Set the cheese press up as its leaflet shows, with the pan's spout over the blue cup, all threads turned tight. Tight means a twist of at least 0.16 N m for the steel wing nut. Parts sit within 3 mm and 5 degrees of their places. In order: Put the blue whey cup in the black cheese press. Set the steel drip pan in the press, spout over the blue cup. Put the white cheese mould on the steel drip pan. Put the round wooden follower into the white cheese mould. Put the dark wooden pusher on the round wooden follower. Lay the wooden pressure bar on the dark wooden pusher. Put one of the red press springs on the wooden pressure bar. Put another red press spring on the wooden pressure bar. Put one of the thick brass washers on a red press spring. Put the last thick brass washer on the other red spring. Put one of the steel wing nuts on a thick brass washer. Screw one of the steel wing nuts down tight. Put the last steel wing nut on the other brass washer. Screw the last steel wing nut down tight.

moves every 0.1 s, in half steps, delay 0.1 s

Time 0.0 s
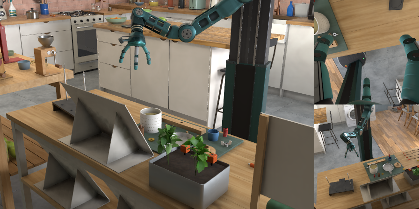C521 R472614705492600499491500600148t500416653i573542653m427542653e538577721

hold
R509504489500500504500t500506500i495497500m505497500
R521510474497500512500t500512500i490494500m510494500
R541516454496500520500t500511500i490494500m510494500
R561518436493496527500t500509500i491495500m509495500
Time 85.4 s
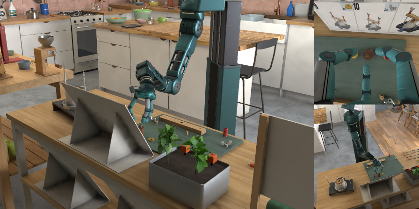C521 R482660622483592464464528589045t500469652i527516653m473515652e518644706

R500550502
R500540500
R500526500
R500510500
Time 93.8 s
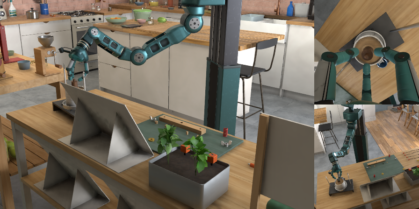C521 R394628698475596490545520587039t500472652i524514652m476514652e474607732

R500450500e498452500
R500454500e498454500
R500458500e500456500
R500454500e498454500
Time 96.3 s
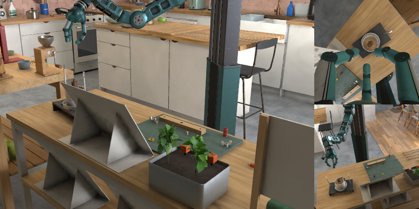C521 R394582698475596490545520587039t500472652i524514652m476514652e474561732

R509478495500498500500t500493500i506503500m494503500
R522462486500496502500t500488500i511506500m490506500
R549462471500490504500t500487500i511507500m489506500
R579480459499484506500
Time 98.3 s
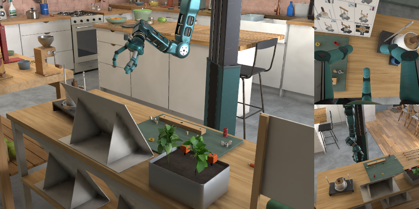C521 R462614674451577459452515586068t500458652i536521652m464521652e534603741

R547544489510466519500
R547542489510466517500
R546542489512466517500
R544542489512466515500
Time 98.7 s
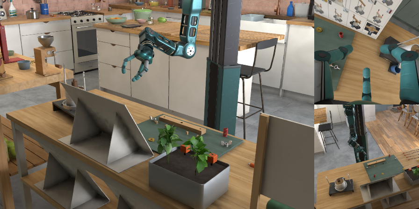C521 R473623671452574453431501572068t500458652i536521652m464521652e541604744

R543538491514468516500
R541538491515468514500
R541536491517466514500
R539536490517466512500
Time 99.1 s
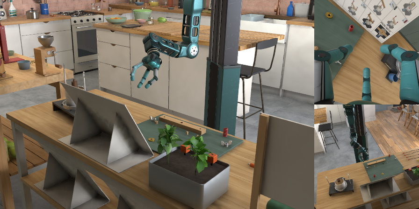C521 R482632669455573449416485553068t500458652i536521652m464521652e544604746

R539536490517466512500
R540534488517466512500
R539534490517466510500
R537532490517468510500
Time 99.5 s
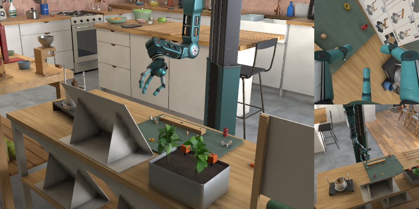C521 R490639666461576448408472528068t500458652i536521652m464521652e544604745

R537532490517466508500
R538530488519466508500
R538530488519466508500
R538530488517466508500
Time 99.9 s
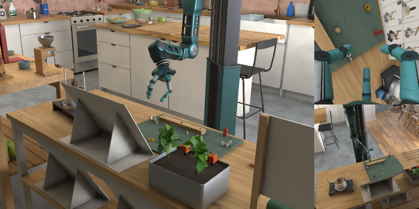C521 R498646664468580449407464501068t500458652i537521652m464521652e542604743

R538532488517466506500
R540532488517466506500
R540530486517466506500
R540530486517464506500
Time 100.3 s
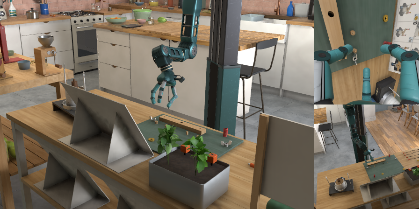C521 R507653662476585453412461473068t500458652i537521652m464521652e541603739

R542530485516464504500
R544530485516464504500
R546530485516466504500
R546528483516468502500
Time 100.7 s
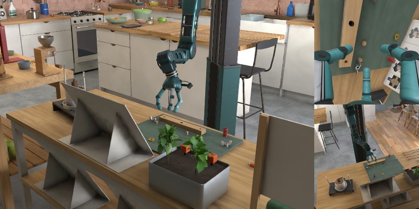C521 R516659659485590458424462447068t500458652i537521652m464521652e539602732

R538522486512476501500
R525514489508484501500
R513508495504492498500
R504502498502496498500
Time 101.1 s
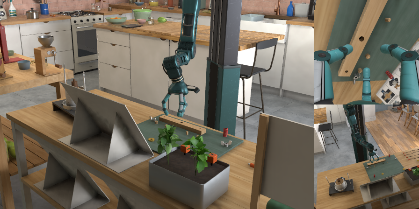C521 R523664656490592463434466433068t500458652i537521652m464521652e539601727

hold
hold
R498508498508500499500
R498518496519500496500
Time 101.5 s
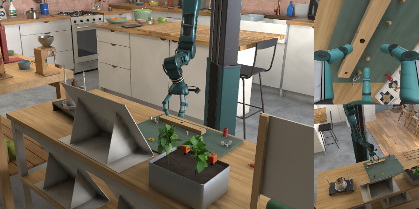C521 R523664656491593464435467432068t500458652i537521652m464521652e539601726

R499530494527502495500
R499536494533502492500
R499532494535500492500
R497524494533500492500
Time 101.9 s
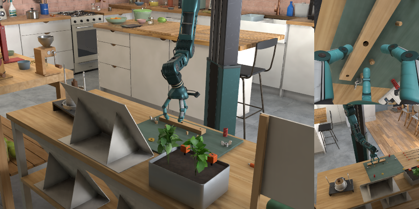C521 R523671656495599484433485427068t500458652i537521652m464521652e534595710

R498522496525500493500
R500518498517500496500
hold
R500502502
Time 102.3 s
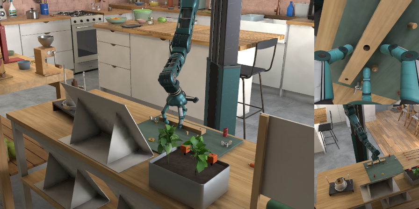C521 R523675655499600500433500426068t500458652i537521652m464521652e530586697

hold
hold
Rt500503500i498499500m502499500
Rt500508500i493496500m507496500
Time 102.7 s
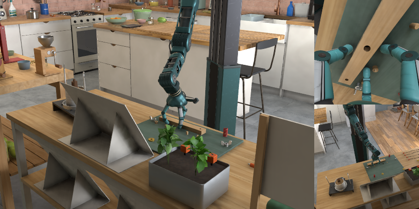C521 R523675655499600500433499426068t500458652i537521652m464521652e530586697

Rt500512500i490494500m510494500
Rt500512500i490494500m510494500
Rt500501499i498499499m502499499
Rt500507497i491495496m510494496
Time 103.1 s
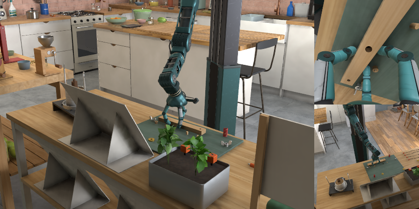C521 R523675655499600500433500426049t500467653i528516653m471517653e530586697

Rt500517492i480489489m521488489
Rt500524490i475485486m526485486
Ri480488490m520488490
Rt500529489i480488490m520489490
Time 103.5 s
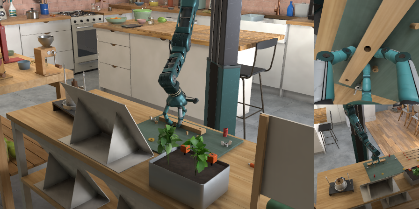C521 R523675655499600500433500426036t500464652i519511648m481511648e530586697

Ri482490491m517490491
R500492500498508500500i484490491
R500486500496516502500
R500486502492520503500i485490491m514491492
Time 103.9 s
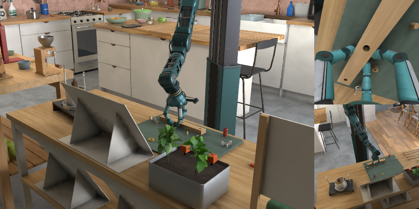C521 R523674655499600499430499428033t500463653i517510648m484509648e530588700

R500488502490524503500i485489491m514490492
R500484502486528500500i485489491m514490492
R500478502482530500500i485489491m513490492
R500476504478532500500i485488490m513489491
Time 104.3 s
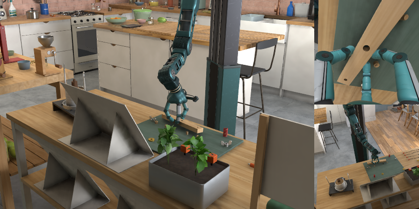C521 R523671655497600491418492443033t500463653i517510648m484509648e533595711

R500474504476532499500i486488490m513489491
R498470504476532499500i486488490m513489491
R496470504476530499500i486487490m513489491
R496468504476530497500i486487490m512488492
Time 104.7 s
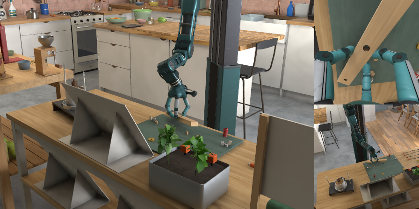C521 R522665655493597476407485465033t500463653i517510648m484509648e536600725

R493466505474530495500i486487490m512488492
R491466505474530495500i487486490m512488492
R491464505476530495500i487486490m512487492
R489462505479532494500i487486490m511487492
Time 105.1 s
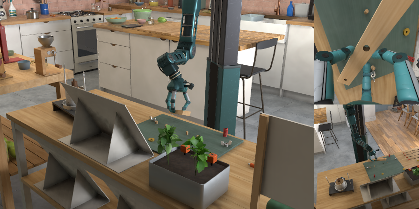C521 R521658656488591461402483490033t500463653i517510648m484509648e541603737

R487460507479532492500i487486490m511487492
R485458506479532490500i487486490m511487492
R483456508481532488500t500531488i488486490m511487492
R479454508483532488500i488485491m510487492
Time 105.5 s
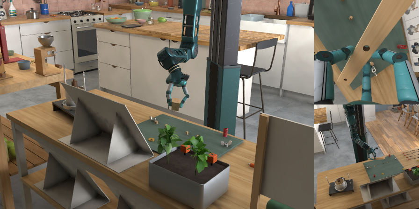C521 R518649657484586451402490515033t500463653i517510648m484509648e544604745

R477452507485534486500i488485491m510487492
R473452507488534485500i488485491m510487493
R471452507492534485500i488485491m510487493
R469450509494534485500i489485491m509487493
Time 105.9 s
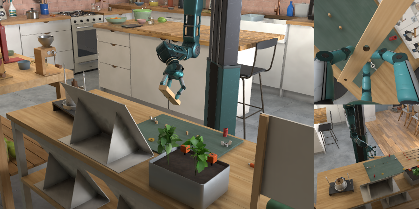C521 R513639658480583447408503539033t500463653i517510648m484509648e546604748

R467450508496536483500i489485491m509487493
R465452508498536484500i489485491m509487493
R465456508500532486500i489485491m509486493
R475472505501520490500i489485491m508486493
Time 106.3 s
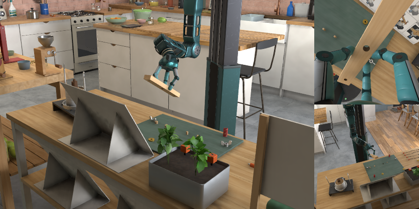C521 R505629660477584451422514561033t500463653i517510648m484509648e545604746

R490490501500508496500i490484491m508486493
Ri490484491m508486493
R502500500i490484492m508486494
R500496502500502500500i490484492m507486494
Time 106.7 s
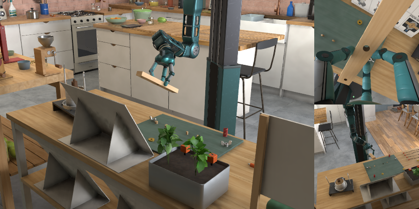C521 R503627661477585453426516566033t500463653i517510648m484509648e545604746

R483480504501514494500i490484492m507486494
R465464508503526488500i491484492m507486494
R455456509504534484500i491484492m507486494
R453458509504536482500i491484492m506486494
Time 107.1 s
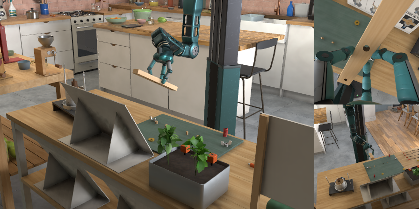C521 R499622662476587457436519575033t500463653i517510648m484509648e541604742

R451460511506536483500i491484492m506486494
R448460512508534485500i491483492m506486494
R446460512508534485500i492483492m506486495
R444462512508536485500i492483492m505485495
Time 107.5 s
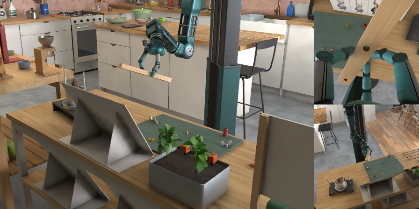C521 R488614665477592467460522589033t500463653i517510648m484509648e532602735

R442466512508536485500i492483492m505485495
R438468513508534485500i492483492m505485495
R436468515508534487500i493483492m505485495
R434470517508536487500i493483492m504485495
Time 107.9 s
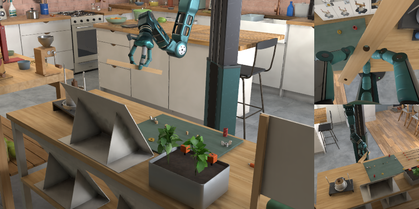C521 R476607668482596478487520597033t500463653i517510648m484509648e521598728

R432472517508536487500i493483492m504485495
R426472518508536487500i493482492m504485494
R421474519507536489500i493483493m504485495
R419478521507536489500i493483493m503485495
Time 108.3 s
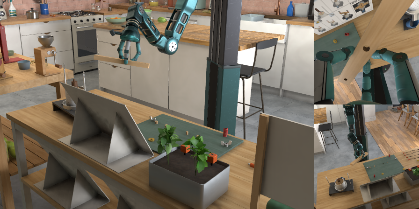C521 R461601672487598487515515598033t500463653i517510648m484509648e509591723

R413482522507536489500i493483492m503485495
R409486526505536489500i493483492m503485495
R402490529505536491500i493483492m503485495
R398494535505536492500i493483492m503485495
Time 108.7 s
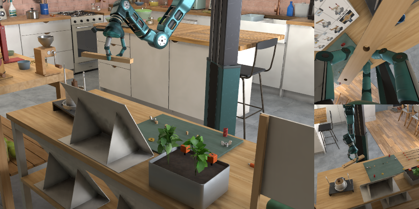C521 R442598677494600494541507591033t500463653i517510648m484509648e496582721

R395500537505536494500i493483492m503485495
R395508539503534494500i493483492m503485495
R395516543502532496500i493483492m503485495
R398522545502530498500t500531487i493483492m503485495
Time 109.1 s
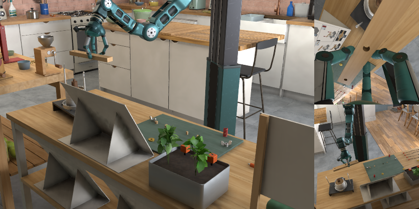C521 R420599685500600498563501578033t500463653i517510648m484509648e484571722

R409534544500528500500i493483492m503485495
R421542541500524500500i493483493m503485496
R446544530500516502500i493483493m503485496
R470538519502508504500i493483493m503485496
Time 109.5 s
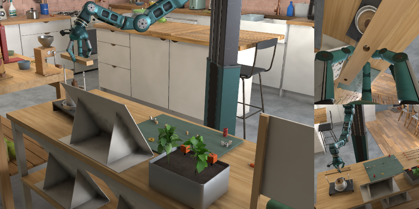C521 R402606694503600499577499564033t500463653i517510648m484509648e476562726

R489524507i493483492m503485495
R498508500500502502500i493483492m503485495
R502500498i493483492m503485495
Ri493483493m503485496
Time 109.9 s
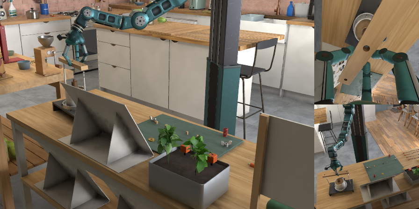C521 R400610696501600499578499562033t500463653i517510648m484509648e476562726

R500500500500498502500i493483493m503485496
R502506500500496504500i493483493m503485496
R504512500497496506500i493483493m503485495
R504516502i493483493m503485495
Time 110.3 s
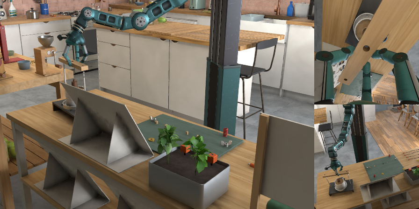C521 R400611696500600499577501563033t500463653i517510648m484509648e477564727

R502518502i493483493m503485495
R500522500500500502500i493483492m503485495
R500528500i493483493m503485496
R500532500i493483493m503485496
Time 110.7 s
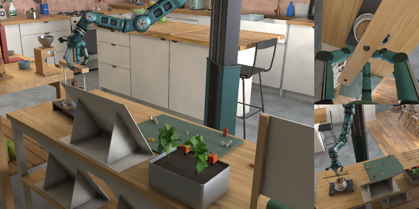C521 R400616696498600498577503564033t500463653i517510648m484509648e478566727

R500534498i493483493m503485496
R500538500i493483492m503485495
R502538500i493483492m503485495
R500536500i493483492m503485495
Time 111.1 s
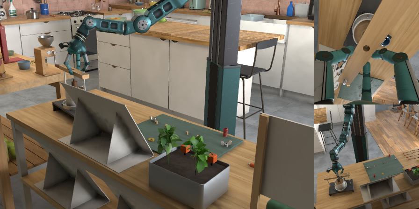C521 R400624696498600498577503564033t500463653i517510648m484509648e478567727

R500532500i493483493m503485496
R500524500i493483493m503485496
R500518500i493483493m503485496
R500514500i493483493m503485495
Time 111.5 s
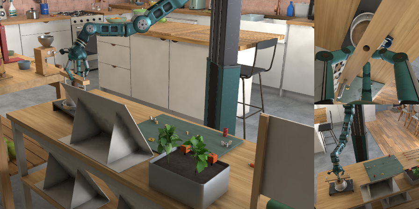C521 R400630696498600498577503564033t500463653i517510648m484509648e478566727

R500512500i493483493m503485495
Ri493483493m503485495
Ri493483493m503485496
Ri493483493m503485496
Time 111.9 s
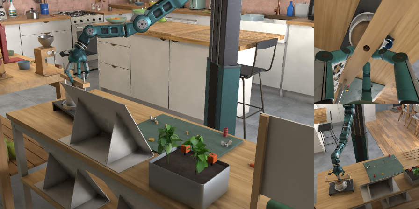C521 R400632696498600498577503564033t500463653i517510648m484509648e478566727

Ri493483493m502485496
Rt500524491i492491495m504492497
R500500500t500508498i498495499m501496499
Rt500499500i501500500m499500500
Rt500499500i501501500m499501500
Rt500499500i502501500m498501500
Rt500499500i502501500m498501500
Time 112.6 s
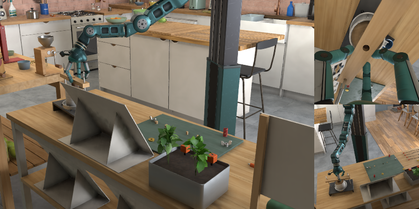C521 R400632696498600498577503564038t500460653i518511649m482510648e478566727

Rt500496499i508504501m492505501
Rt500495500i515508503m485509503
Rt500497499i515509503m486508503
Rt500501500i510506503m490506503
R502496500t500503500i499500502m500500502
